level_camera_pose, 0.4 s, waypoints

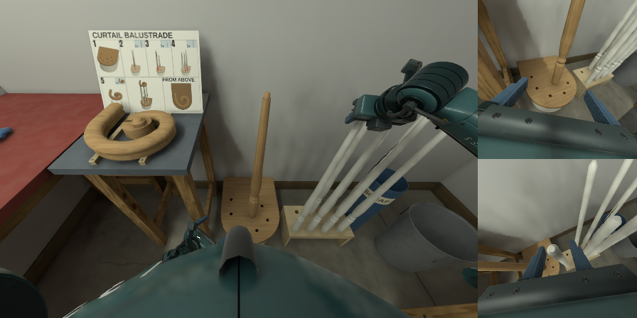R 345 265 411, 17 72 67, 97 0 -25, 46. L -93 678 276, 50 48 72, 82 1 -57, 110. Base. Head 0 46. Camera 1037, 0 72 70, 100 0 0
R586566353517572567597500475046 L477669319550548572582501443110 B500500500 E500500

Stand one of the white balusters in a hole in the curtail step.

R587567353517572567597500475006
